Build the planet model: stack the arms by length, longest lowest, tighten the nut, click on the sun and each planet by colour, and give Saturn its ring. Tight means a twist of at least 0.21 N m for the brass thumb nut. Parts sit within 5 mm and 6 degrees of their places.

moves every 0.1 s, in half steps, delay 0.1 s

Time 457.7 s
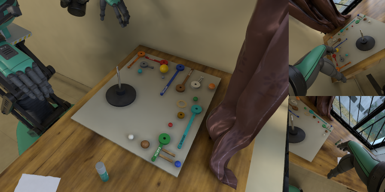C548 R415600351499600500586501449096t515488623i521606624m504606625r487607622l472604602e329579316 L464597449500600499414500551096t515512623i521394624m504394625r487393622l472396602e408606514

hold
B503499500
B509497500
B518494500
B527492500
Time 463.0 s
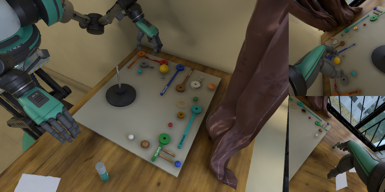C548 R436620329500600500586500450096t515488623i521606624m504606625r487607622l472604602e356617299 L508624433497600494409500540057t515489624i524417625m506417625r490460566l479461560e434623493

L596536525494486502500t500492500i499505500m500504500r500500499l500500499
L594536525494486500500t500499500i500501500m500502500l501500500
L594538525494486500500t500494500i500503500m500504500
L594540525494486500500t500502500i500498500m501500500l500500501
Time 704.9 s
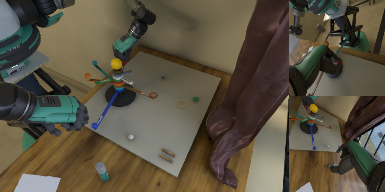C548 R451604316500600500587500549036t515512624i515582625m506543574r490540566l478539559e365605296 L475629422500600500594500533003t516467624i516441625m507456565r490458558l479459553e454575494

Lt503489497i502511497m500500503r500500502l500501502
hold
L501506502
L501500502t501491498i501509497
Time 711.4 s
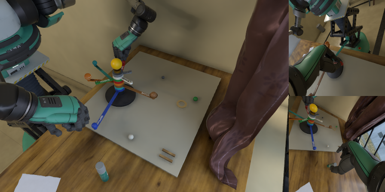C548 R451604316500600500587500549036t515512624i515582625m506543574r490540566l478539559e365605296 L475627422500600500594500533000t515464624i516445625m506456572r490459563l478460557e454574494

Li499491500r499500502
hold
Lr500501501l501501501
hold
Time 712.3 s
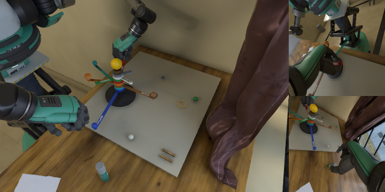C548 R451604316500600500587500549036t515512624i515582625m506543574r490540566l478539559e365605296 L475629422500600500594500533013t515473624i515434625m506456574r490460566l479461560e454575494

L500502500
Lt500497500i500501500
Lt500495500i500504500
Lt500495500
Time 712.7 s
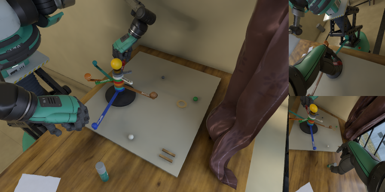C548 R451604316500600500587500549036t515512624i515582625m506543574r490540566l478539559e365605296 L475629422500600500594500533010t515470624i515435625m506456574r490460566l479461560e454575494

Lt500495500i500504500
Lt500501500i500504500
Li500504500
Li501504500
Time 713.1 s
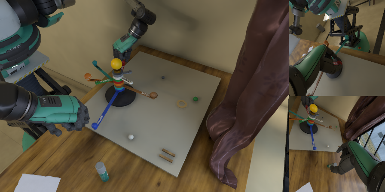C548 R451604316500600500587500549036t515512624i515582625m506543574r490540566l478539559e365605296 L475629422500600500594500533007t515470625i516440625m506456574r490460566l479461560e454575494

Lt500497499i500501499
Lt501492498i501505498m500500499r500500499l500500499
Lt501488497i501509497m500500497r500500497l500500497
Lt501487497i502510497l501500497
Lt501489497m500500497r500500497
Lm500500497r500500497l501499497
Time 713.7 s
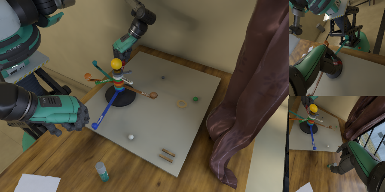C548 R451604316500600500587500549036t515512624i515582625m506543574r490540566l478539559e365605296 L475629422500600500594500533004t515467624i516441625m506456571r490460563l479461557e454575494

Lm500500497
Lm500500497r500500497l500500498
Lm500500497r500499497l500500498
hold
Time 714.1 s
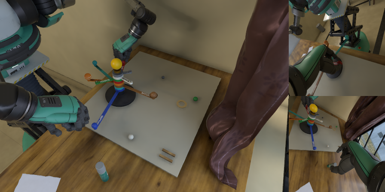C548 R451604316500600500587500549036t515512624i515582625m506543574r490540566l478539559e365605296 L475629422500600500594500533004t515467624i516441625m507456568r490460560l479460554e454575494

Lm500500497r500499498l500499498
L498496501
L498494501m500500497r499499499
hold
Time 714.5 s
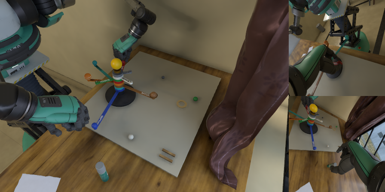C548 R451604316500600500587500549036t515512624i515582625m506543574r490540566l478539559e365605296 L475629422500600500594500533004t515467624i516441625m507456565r491459557l479460552e454575494

L500496500t501489497m500499499r499499499l500499499
hold
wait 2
Lt500495499i500505499
L498500501t500501500i500501500
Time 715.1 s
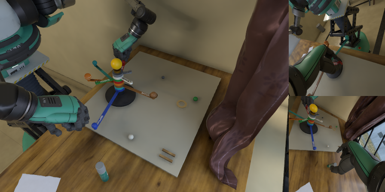C548 R451604316500600500587500549036t515512624i515582625m506543574r490540566l478539559e365605296 L475629422500600500594500533005t515468624i516441625m507455563r490458556l478459551e454575494

Li500499500
L500498500t500501500i500498500
L500484500t500501500i500498500
L502468499t500499500i500501500
L508452498500490500500t500505500i500495500m500501503r500501502l500501502
L519446492500480500500t500506500i499493500r500501504l500501503
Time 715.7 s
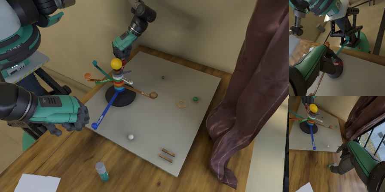C548 R451604316500600500587500549036t515512624i515582625m506543574r490540566l478539559e365605296 L475624422500600500594500534006t515469624i516440625m507455563r490458556l478459551e454574495

L535460485500470500500m500501507l501503504
L548482479500464500500i499496500m500500505r500501506l501501505e509488487
L554500477500460500500m500500504
L556506477501460497500m500500502r500500504l500499503
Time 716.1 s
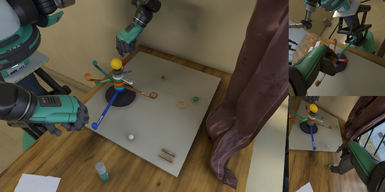C548 R451604316500600500587500549036t515512624i515582625m506543574r490540566l478539559e365605296 L483617418500600500584500554015t515474624i515432625m507456570r490460562l479461557e455572492

L556508477501460497500m499500502l500500502
L554508477499462498500m499500502r500500502
L554512477499460498500m500500502
L554514477499460498500m500500502
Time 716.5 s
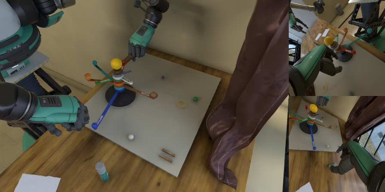C548 R451604316500600500587500549036t515512624i515582625m506543574r490540566l478539559e365605296 L495619413500600500565500576016t515475624i515431625m506456572r490460566l478461559e457572489

L554514477500460500500m500500502
L554512477499460498500e509494482
L554514477499460498500
L554514477499462498500
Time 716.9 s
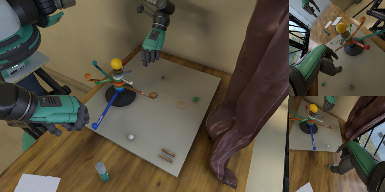C548 R451604316500600500587500549036t515512624i515582625m506543574r490540566l478539559e365605296 L506622408499600500540500592016t515475624i515431625m506457574r490460566l478461559e460572485

L552518478499462498500
L554516477501460497500
L554518477501460497500
L552518478499460498500
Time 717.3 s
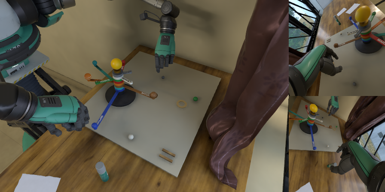C548 R451604316500600500587500549036t515512624i515582625m506543574r490540566l478539559e365605296 L518625403499600501512500599016t515475624i515431625m506457574r490460566l478461559e462573480

L552518478499460498500
L552518478499460498500e512498471
L552518478499460498500e511496469
L552518478501460497500e510496465
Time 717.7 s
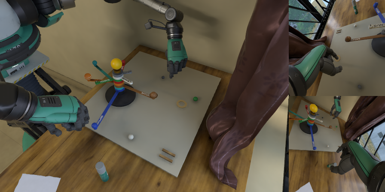C548 R451604316500600500587500549036t515512624i515582625m506543574r490540566l478539559e365605296 L529629398499600500483500599016t515475624i515431625m506457574r490460566l478461559e464573474

L552518478501460497500e511498461
L552520478499460498500
L552522478499460498500
L552524478501462497500
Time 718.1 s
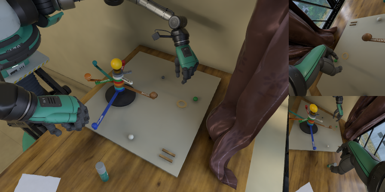C548 R451604316500600500587500549036t515512624i515582625m506543574r490540566l478539559e365605296 L540633393499600500455500589016t515475624i515431625m506457574r490460566l478461559e466573465

L550526478501462497500
L548526479501460497500
L546528479501460497500
L542530481501464497500
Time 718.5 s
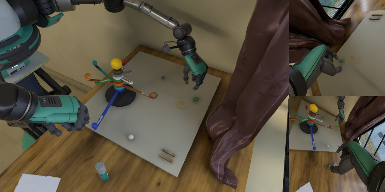C548 R451604316500600500587500549036t515512624i515582625m506543574r490540566l478539559e365605296 L551638389500600500432500573016t515475624i515431625m506457574r490460566l478461559e467576452

L527528487499472498500
L514522491499482498500
hold
L500504500502498499500
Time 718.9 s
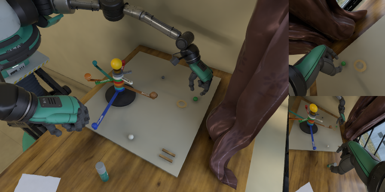C548 R451604316500600500587500549036t515512624i515582625m506543574r490540566l478539559e365605296 L556644386500600500420500560016t515475624i515431625m506457574r490460566l478461559e467580444

hold
hold
hold
L500498500
hold
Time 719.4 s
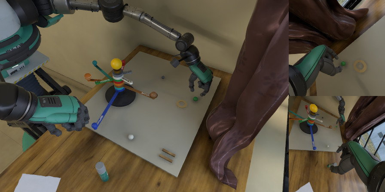C548 R451604316500600500587500549036t515512624i515582625m506543574r490540566l478539559e365605296 L556644386500600500420500559016t515475624i515431625m506457574r490460566l478461559e467580444

hold
hold
L501512497
L503526497
L501536497
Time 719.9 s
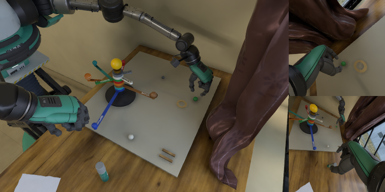C548 R451604316500600500587500549036t515512624i515582625m506543574r490540566l478539559e365605296 L556645386500600500420500560016t515475624i515431625m506457574r490460566l478461559e466582442

L502538499
L500530500
L500520500t500497500i500502500
L500510500t500495500i500504500
